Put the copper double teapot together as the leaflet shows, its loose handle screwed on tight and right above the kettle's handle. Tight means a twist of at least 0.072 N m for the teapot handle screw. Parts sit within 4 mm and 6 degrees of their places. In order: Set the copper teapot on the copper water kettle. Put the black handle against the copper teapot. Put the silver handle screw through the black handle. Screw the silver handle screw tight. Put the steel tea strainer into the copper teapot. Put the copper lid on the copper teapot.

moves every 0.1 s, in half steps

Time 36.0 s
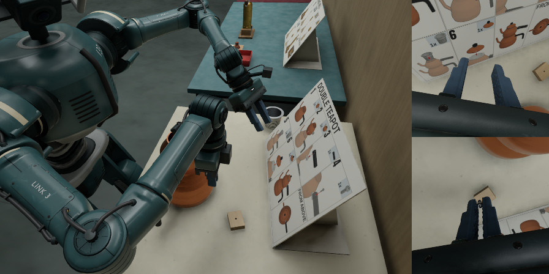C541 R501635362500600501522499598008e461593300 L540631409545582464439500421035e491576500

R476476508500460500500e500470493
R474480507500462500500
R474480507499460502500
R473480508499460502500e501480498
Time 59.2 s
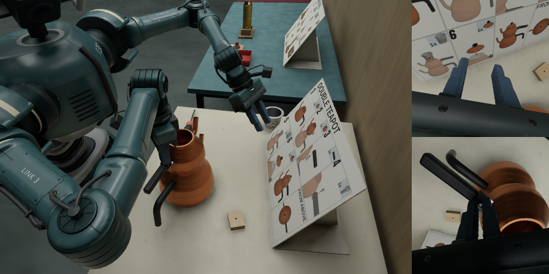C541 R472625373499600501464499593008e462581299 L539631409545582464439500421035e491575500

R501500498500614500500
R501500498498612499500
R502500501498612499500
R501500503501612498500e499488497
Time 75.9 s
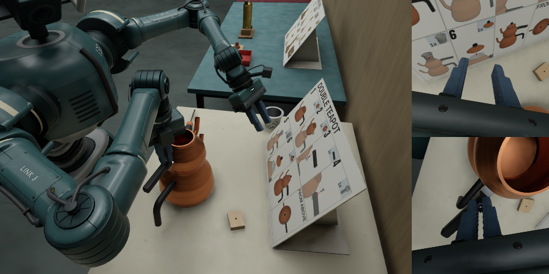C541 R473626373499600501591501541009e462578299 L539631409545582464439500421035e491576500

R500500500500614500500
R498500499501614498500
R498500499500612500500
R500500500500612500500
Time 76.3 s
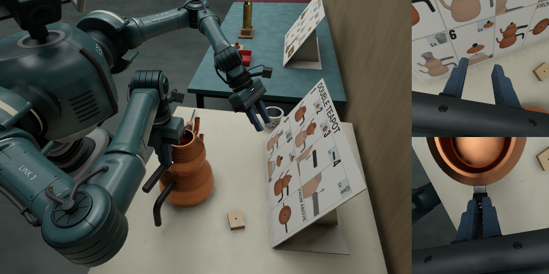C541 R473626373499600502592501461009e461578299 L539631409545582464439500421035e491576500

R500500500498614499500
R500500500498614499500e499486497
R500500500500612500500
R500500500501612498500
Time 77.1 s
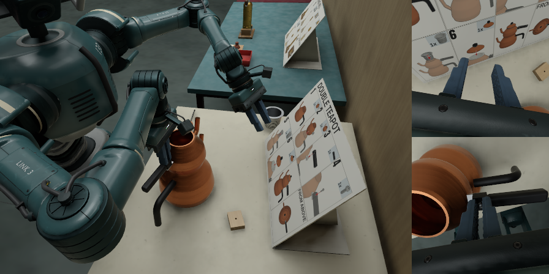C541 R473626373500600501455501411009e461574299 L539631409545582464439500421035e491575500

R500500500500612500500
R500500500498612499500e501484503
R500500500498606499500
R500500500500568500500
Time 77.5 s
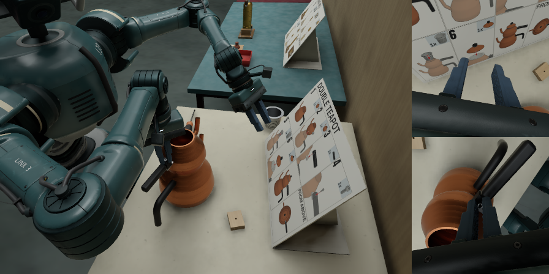C541 R473626373500600500405500470008e461572299 L539631409545582464439500421035e491575500

R500498500500526500500
hold
R502500501500500500500
R500500500500500500508
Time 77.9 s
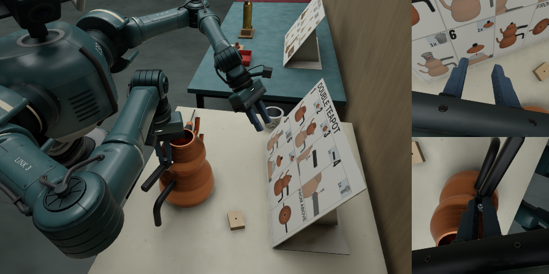C541 R473626373500600500402500481008e461572299 L539631409545582464439500421035e491575500

hold
hold
hold
R500500500500492500500
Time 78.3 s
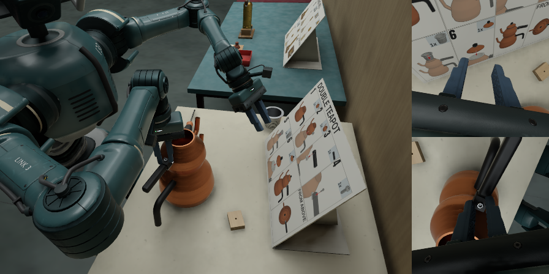C541 R473626373500600500402500481016e461572299 L539631409546582464439500421035e491575500

R500498500500454500500
R500498500500414500500
R500498500502392501500
R502498501502388501500
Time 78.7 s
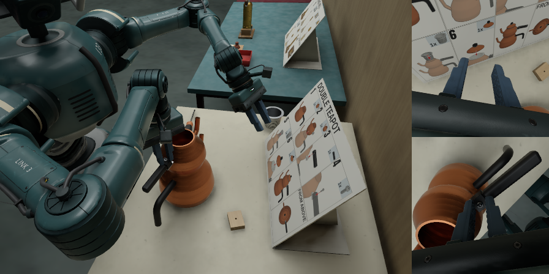C541 R473625373500600501424500435016e461573299 L539631409545582464439500421035e491575500

R502500501500386500500
R499500502500386500500
R499500502500388500500e500502500
R500500500500386500500
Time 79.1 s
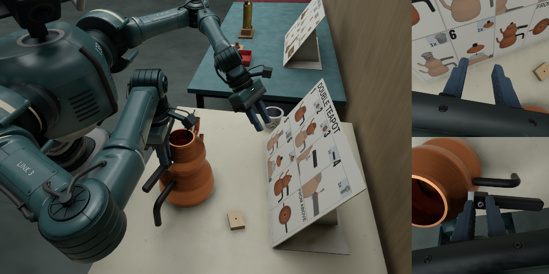C541 R473625373500600501495501400016e462575299 L539631409545582464439500421035e491575500

R500500500500386500500
R500500500501388503500
R500500500501388503500
R500500500500388500500
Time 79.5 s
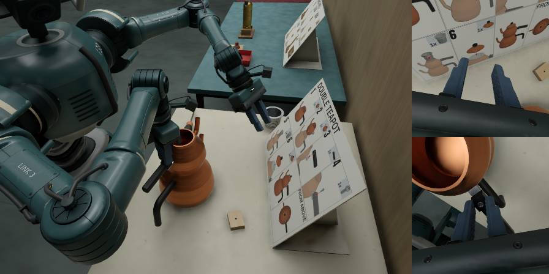C541 R473625373499600501562502421016e462577299 L539631409545582464439500421035e491575500

R500500500500386500500
R500500500500386500500e499500497
R500500500502388501500
R500500500500388500500
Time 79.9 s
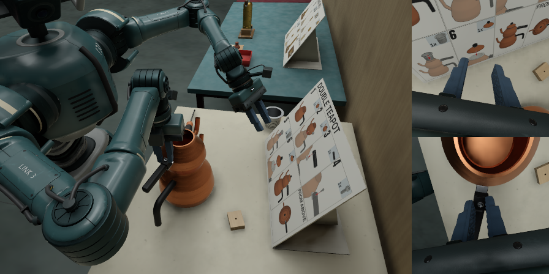C541 R473625373499600502600501502016e462577299 L539631409546582464439500421035e491575500

R500500500500388500500
R500500500500386500500
R501500498499386502500
R500500500499386502500
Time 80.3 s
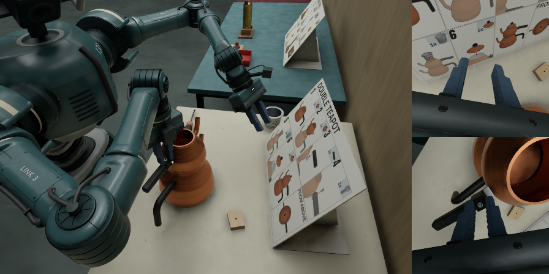C541 R473625373499600501567500574016e462579299 L539631409545582464439500421035e491575500

R500500500500388500500
R500500500502388501500e500498500
R500500500499388502500
R500500500499388502500
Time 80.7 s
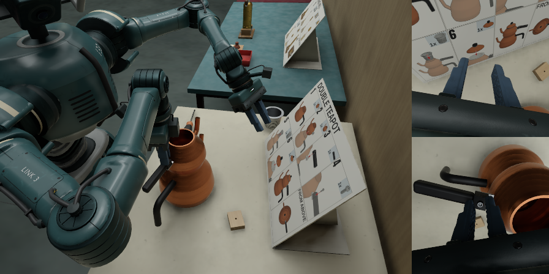C541 R473625373499600500492499600016e462580300 L539631409545582464439500421035e491576500

R500500500500386500500
R500500500500386500500
R500500500500386500500
R500500500500394500500
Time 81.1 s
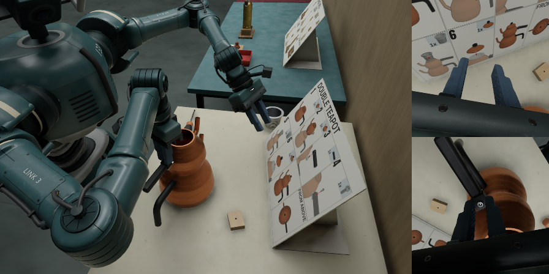C541 R473625373500600500422500562016e462581300 L539631409546582464439500421035e491576500

R500500500500432500500
R500500500499474502500
hold
hold
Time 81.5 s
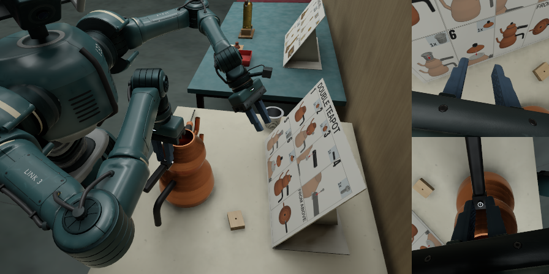C541 R473625373499600500406499535016e463582300 L539631409545582464439500421035e491576500

R499502497
R499502497500500500484
hold
hold
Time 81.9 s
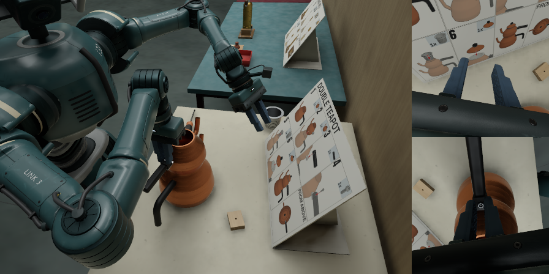C541 R473626373499600500406499535009e462582300 L539631409545582464439500421035e491576500

hold
R500500500501508498500
R500500500501546498500e498492499
R500500500500588500500
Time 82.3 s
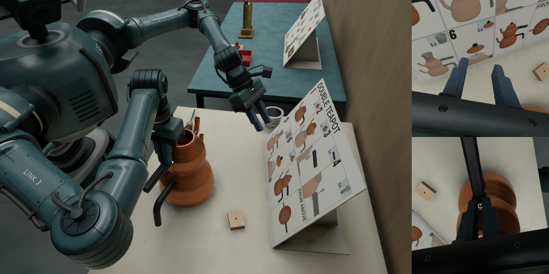C541 R472626373500600500412500547008e462582299 L539631409545582464439500421035e491576500

R500500500500608500500
R500500500500612500500
R500500500500612500500
R500500500500612500500
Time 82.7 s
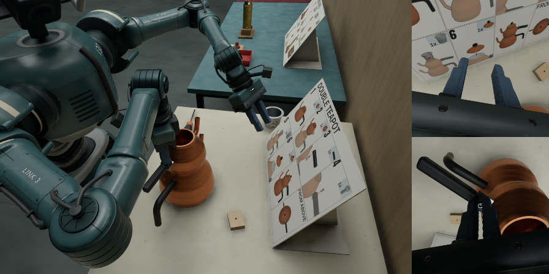C541 R472626373499600500473499596008e462581299 L539631409545582464439500421035e491575500

R500500500500612500500
R501500498498614499500
R501500498498614499500
R500500500499612497500
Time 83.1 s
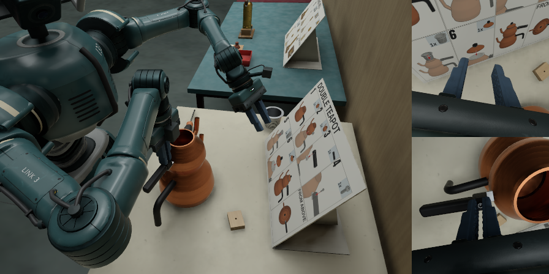C541 R473626373499600501551500586008e462580299 L539631409545582464439500421035e491575500

R500500500501612498500e498488496
R500500500500614500500
R500500500500614500500
R500500500500612500500
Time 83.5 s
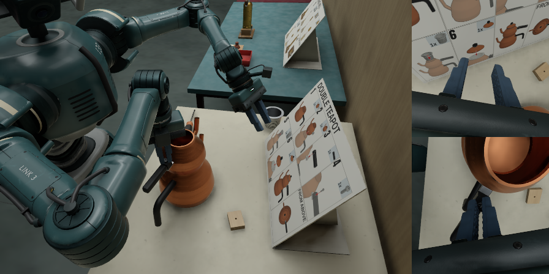C541 R473626373499600501598501521008e462578299 L539631409546582464439500421035e491575500

R500500500498612499500
R500500500498614499500
R500500500499614497500
R500500500501614498500
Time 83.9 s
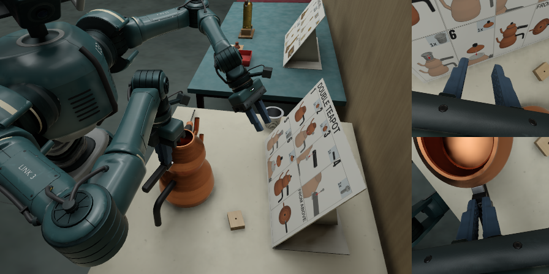C541 R473626373499600501582501443008e462577299 L539631409545582464439500421035e491575500

R500500500500614500500
R500500500500612500500e498486499
R502500501498612499500
R500500500498614499500
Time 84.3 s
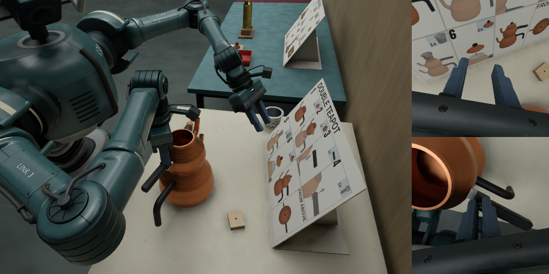C541 R473626373500600501516502401008e461575299 L539631409545582464439500421035e491576500

R501500498500614500500
R501500498501614498500
R500500500498614499500
R500500500498612499500
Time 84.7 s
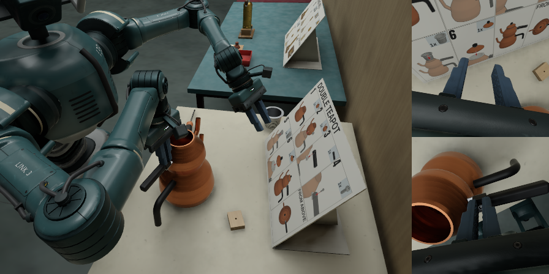C541 R473626373500600501438501422008e461574299 L539631409546582464439500421035e491576500

R502500501500612500500
R503500499500606500500
R502500501500570500500
hold
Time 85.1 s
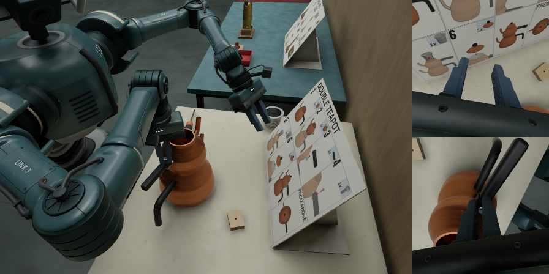C541 R473626373500600500402500479008e461573299 L539631409546582464439500421035e491576500

hold
hold
R500500500500500500500
hold
R502498497500494500500
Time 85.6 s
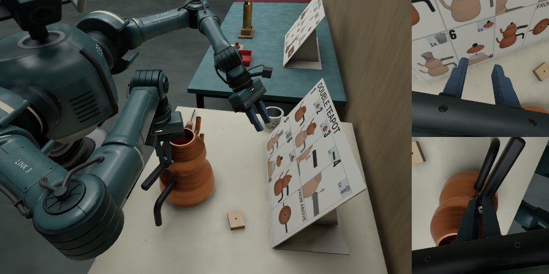C541 R473626373500600501402500480008e461573299 L539631409545582464439500421035e491576500

R503498495500490500500
R503498495500488500500
R502500497500490500500
hold
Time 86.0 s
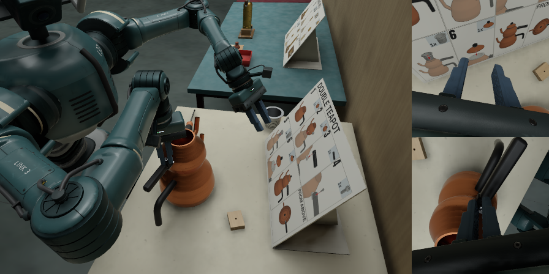C541 R474626372500600501404500473008e461573298 L539631409545582464439500421035e491576500

hold
hold
R500498500500500500512
hold
hold
